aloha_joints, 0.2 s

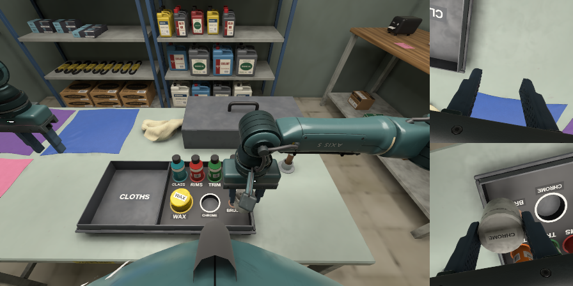R joints 78 31 -88 122 -100 92 -89, 336 -73 127, 0 0 -100, 0 100 0, 50. L joints 93 73 -91 93 90 -91 19, 446 439 187, 0 1 -100, 2 100 1, 48. Torso joints 429. Base. Head 0 45. Camera 111 0 540, 71 0 -71, 0 -100 0
[1.618, 1.281, -1.597, 1.629, 1.578, -1.596, 0.332, 0.43, 1.370, 0.544, -1.540, 2.133, -1.753, 1.604, -1.555, 0.45, 0.429, 0.000, 0.000, 0.000, 0.000, 0.786]

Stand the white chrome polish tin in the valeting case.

[1.618, 1.282, -1.597, 1.629, 1.579, -1.596, 0.331, 0.43, 1.378, 0.394, -1.535, 1.986, -1.752, 1.607, -1.553, 0.42, 0.429, 0.000, 0.000, 0.000, -0.001, 0.784]
